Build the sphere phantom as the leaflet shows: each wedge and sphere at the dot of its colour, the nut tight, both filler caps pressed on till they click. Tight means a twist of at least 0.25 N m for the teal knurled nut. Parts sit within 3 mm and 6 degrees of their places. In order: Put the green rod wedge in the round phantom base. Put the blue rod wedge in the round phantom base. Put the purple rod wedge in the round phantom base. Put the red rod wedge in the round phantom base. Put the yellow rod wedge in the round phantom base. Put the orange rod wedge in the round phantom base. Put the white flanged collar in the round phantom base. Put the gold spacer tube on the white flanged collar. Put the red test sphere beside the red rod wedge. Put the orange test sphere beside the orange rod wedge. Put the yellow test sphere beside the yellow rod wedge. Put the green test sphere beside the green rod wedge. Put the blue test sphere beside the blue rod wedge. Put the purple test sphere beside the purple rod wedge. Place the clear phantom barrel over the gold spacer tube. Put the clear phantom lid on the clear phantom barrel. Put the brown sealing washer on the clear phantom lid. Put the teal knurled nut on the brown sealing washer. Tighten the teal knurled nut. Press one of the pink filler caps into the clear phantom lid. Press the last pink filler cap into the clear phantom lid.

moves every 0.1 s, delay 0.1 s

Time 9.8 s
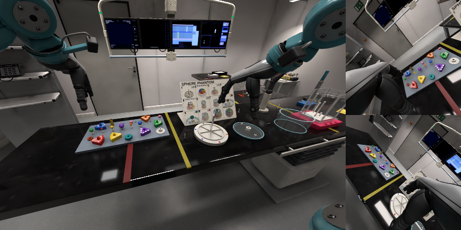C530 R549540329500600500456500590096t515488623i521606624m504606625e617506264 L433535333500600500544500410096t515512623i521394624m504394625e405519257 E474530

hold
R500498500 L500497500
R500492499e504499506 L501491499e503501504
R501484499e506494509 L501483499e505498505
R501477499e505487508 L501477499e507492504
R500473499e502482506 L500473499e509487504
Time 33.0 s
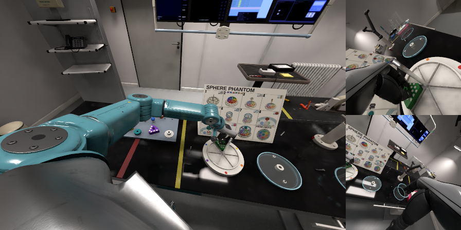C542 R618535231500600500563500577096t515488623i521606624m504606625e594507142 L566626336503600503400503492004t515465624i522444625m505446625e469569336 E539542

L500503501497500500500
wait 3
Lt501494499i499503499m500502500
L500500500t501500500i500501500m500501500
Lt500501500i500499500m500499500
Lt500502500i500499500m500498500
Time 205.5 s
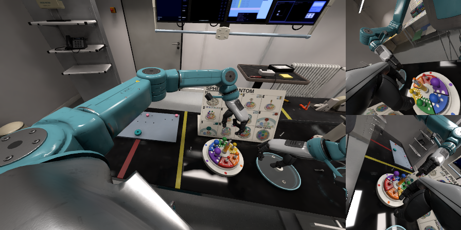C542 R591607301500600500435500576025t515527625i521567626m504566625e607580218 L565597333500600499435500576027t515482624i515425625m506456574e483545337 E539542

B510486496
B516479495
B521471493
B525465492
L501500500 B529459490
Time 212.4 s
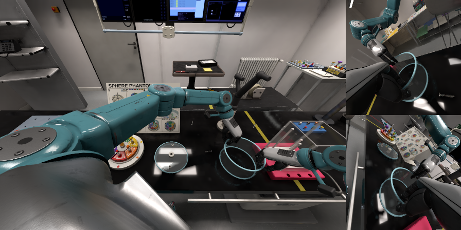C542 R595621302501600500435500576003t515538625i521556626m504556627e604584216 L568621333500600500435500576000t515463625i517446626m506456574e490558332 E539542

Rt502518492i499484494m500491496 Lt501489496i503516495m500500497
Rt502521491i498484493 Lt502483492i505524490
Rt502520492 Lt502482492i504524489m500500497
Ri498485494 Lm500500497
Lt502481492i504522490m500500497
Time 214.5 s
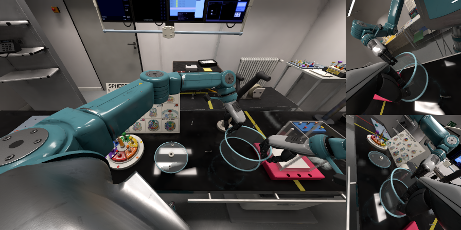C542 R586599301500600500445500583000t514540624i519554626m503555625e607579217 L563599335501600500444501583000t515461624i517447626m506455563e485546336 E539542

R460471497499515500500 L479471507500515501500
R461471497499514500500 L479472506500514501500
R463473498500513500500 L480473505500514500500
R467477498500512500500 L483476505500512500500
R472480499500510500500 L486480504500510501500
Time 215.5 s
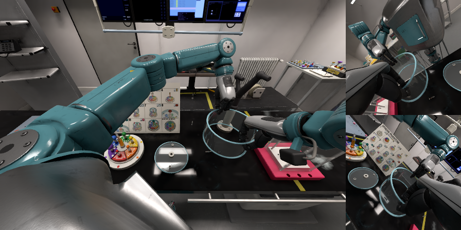C542 R555576299500600500481500598000t514540624i519554626m503555625e601572234 L547576339500600499479501598000t515461624i517447626m506455563e482536337 E539542

Rt502519492
hold
hold
B498503502
B491512509
B482524518
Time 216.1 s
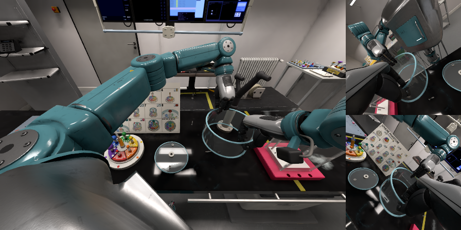C542 R555576299500600500481500598000t514540624i519554626m503555625e600572235 L547576339500600499481501598000t515461624i517447626m506455563e482536337 E539542

Lt503482492 B474535526
B469542531
B467545533
B468543532
B472538528
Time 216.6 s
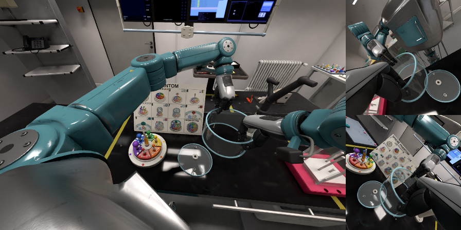C542 R555576299500600500481500598000t514540624i519554626m503555625e601572235 L547576339500600499481501598000t516461624i517447626m506455563e483536337 E539542

B478528521
B487516513
B495507506
B496510507
R503500500 B490523514
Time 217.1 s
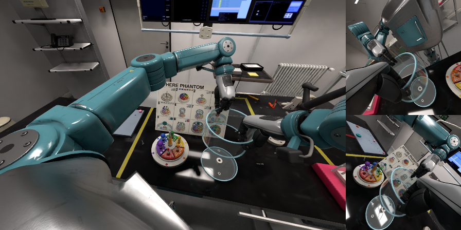C542 R555576299501600500481500598000t514540624i519554626m503555625e602572235 L547575339501600499481501598000t516461624i517447626m506455563e483536337 E539542

B482536523
B476546530
B474550533
B475549532
B478543528
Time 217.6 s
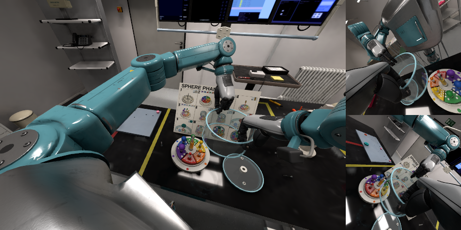C542 R555576299500600500481500598000t514540624i519554626m503555625e601572235 L547576339501600499481501598000t516461624i517447626m506455563e483536337 E539542

B483534522
B489522514
hold
hold
hold
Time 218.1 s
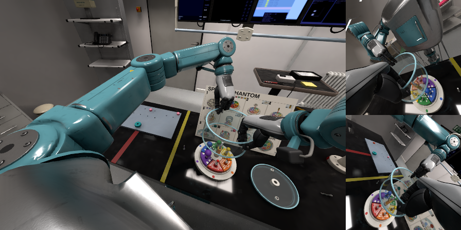C542 R555576299501600500481500598000t514540624i519554626m503555625e602572235 L547576339501600499481501598000t516461624i517447626m506455563e484536337 E539542

hold
hold
L498499501
hold
hold
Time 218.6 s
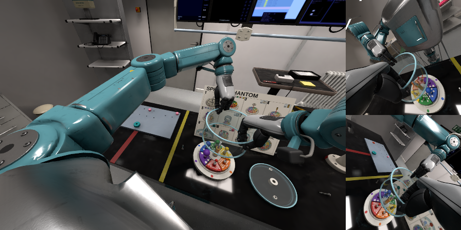C542 R555576299500600500481500598000t514540624i519554626m503555625e601572235 L547576339500600499481501598000t516461624i517447626m506455563e483536337 E539542

hold
hold
R500500500 L500500500
Rt501519492i501484493 E490502
E468507
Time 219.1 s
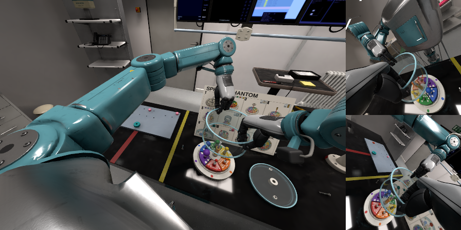C542 R555576299500600500481500598000t514540624i519554626m503555625e601572235 L547576339500600499481501598000t516461624i517447626m506455563e483536337 E539542

Ri500485494m501493497 E445511
Rt500520492i497487495 E435513
E449510
hold
hold
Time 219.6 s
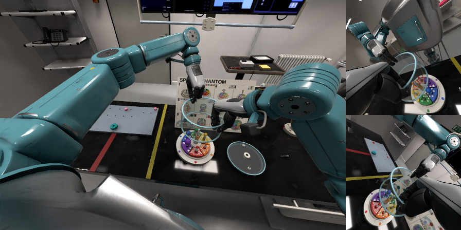C545 R536575311500600500458500591000t515539624i522554626m504555626e596571260 L519575348501600499457501590000t516461624i517447626m506455563e457535330 E525545

Ri498486494
hold
hold
hold
R499503500 L499503500
R499508500 L499507501
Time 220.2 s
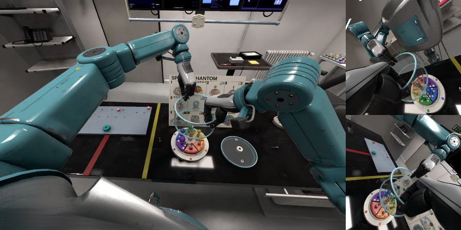C545 R532575312500600500454500589000t514539624i520554626m504555626e594570264 L514575349501600499454501589000t516461624i517447626m506455563e452535328 E523545

R499512500 L498512501
R499514501 L499515501
R499521500 L499521501
R500528500 L499528500
R500535499 L499536500
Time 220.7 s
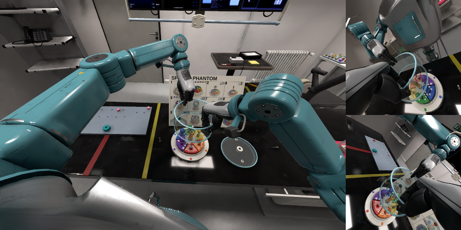C545 R532583313500600500454500589000t514539624i520554626m504555626e595574261 L513583349501600499454501589000t516461624i517448626m506455563e452538329 E523545

R500540500 L500539500
R500539499 L500538500e501515499
R500534499 L500534500
R500528499 L500527500
R500522500 L500522500
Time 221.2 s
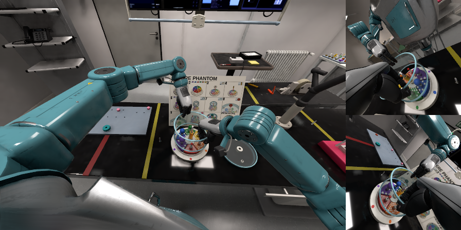C545 R532602313500600500454500589000t514539624i520554626m504555626e596584253 L513602349500600499454501589000t516461624i517448626m506455563e452547328 E523545

R500515500 L500514501
R500510500t502520492i499485494 L500509500
hold
hold
hold
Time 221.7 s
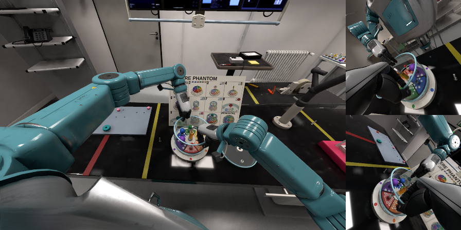C545 R532608313500600500454500589000t514539624i519554626m504555626e596588250 L513608349501600499454501589000t516461624i517448626m506455563e453551328 E523545

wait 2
R500500500 L500501500
R500502500 L500503501
R500505500 L500504501
R500505500499500501500 L500504500500500501500
R500505500 L500505500
R500504500 L500505500499500501500
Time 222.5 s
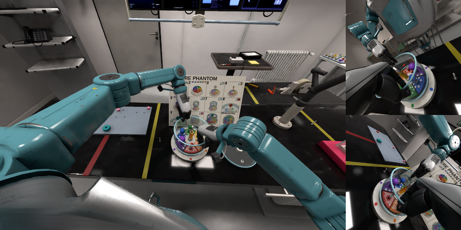C545 R532610313500600499454501589000t514539624i519554626m504554626e595588249 L513610349500600499454501589000t516461624i517448626m506455563e453552328 E523545

R500504500 L500505501
R500504500 L500504500
R500505500 L499504500
R500505499 L499504500
R500505499 L500505500
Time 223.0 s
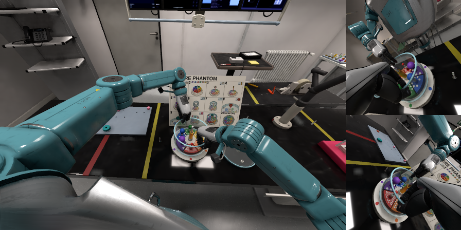C545 R532612313499600499454501589000t514539624i519554626m504554626e595589248 L513612349499600498454501589000t516461624i517448626m506455563e455554327 E523545

R500505499 L500505500
R500504500 L500504500
R500504500 L500504500
R500503500 L500503500
hold
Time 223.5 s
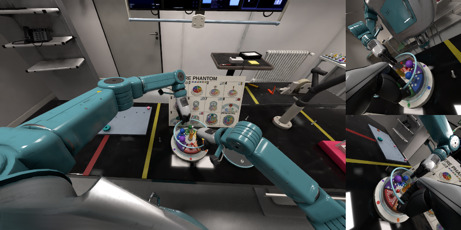C545 R532615313499600499454501589000t514539624i519554626m504554625e595590247 L513615349499600498454501589000t516461624i517448626m506455563e455555327 E523545

hold
R500500500
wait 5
Rt503520492i501485493
hold
Rt502514495i500489496m500496498 Lt502487496i502516494
Rt500504499i498496499m500499500 Lt501496499i501505499
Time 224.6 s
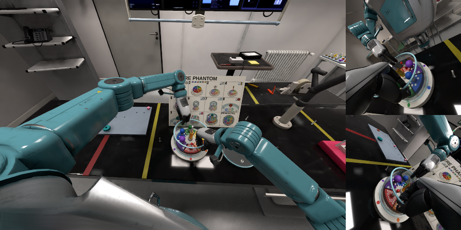C545 R532615313499600499454501589000t515539624i523553626m504554625e595590247 L513615349499600498454501589000t516462624i517448626m506455563e455555327 E523545

R500501499t499500500i497501500m500501500 Lt500501500i500499500
Rt499499500i498501500m500501500 L500501501t500501500
Rt499498500i499502500m500502500 Lt500501499i500497500
Rt500498500i499502500m500502500 Lt500502500i499494501
Rt500494500i499509500m500506500 L500500501t500506500i499489499m500501502
Rt501489500i500516500m500511500 L500496501t500508500i498485498m500501506
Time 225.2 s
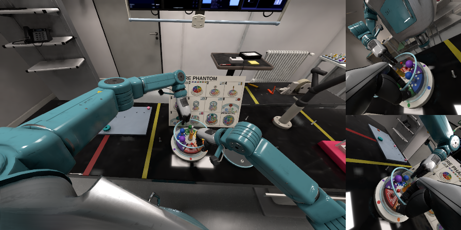C545 R532615313499600499454501589007t514536625i519557626m504558626e595590247 L513615349499600498454501589000t516465624i517446626m506455563e455555327 E523545

Rt501485500i501515499m500514499 L500490500t500505500i499488498m500501508
R500496500t501484500i502514499m501515500 L499482500500499500500t500501500i499496500
R500493500 L496478500500495500500i500502501m500500505
R500490500i501504500m500506500 L488481499500486500500m500500502
R501488500 L481487498500476500500i500502500m500500502
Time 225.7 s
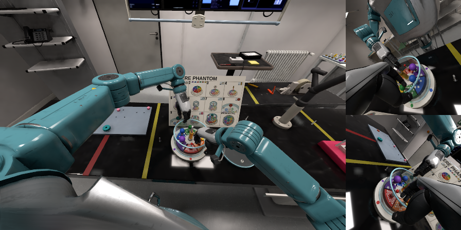C545 R532613313499600499454501589045t515517625i521577625m504576626e595590247 L512608349499600499449501586009t516470624i515435626m507457572e452552328 E523545

R504486501500498500500 L475490497500470499500m500500502e439493497
R510486502500497500500 L473491497500468499500
R519487504500495500500 L473491497500467499500
R528490505500492500500 L474492497499467500500
R536494507500490500500 L474492497499467500500
